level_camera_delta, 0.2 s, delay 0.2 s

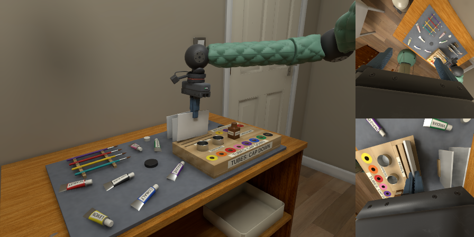R 54 252 820, -6 100 -4, -59 -1 81, 3. L -305 -221 534, 0 100 0, 45 0 89, 110. Camera 403, -1 31 95, 100 3 0

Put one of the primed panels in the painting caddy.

R502505502501500499497 L500500500
